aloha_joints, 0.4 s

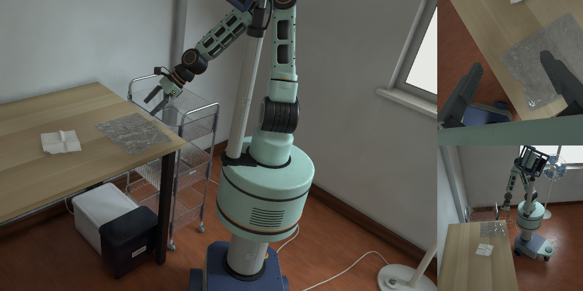R joints -1 23 79 138 28 2 111, 94 458 923, -21 63 -75, 93 37 5, 80. Torso joints 13. Camera -1249 315 1636, 84 -8 -53, -1 -99 13
[-0.014, 0.393, 1.375, 2.414, 0.484, 0.040, 1.945, 1.00, 0.013]

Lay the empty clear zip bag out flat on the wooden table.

[0.080, 0.356, 1.483, 2.399, 0.552, 0.070, 1.999, 1.00, 0.013]
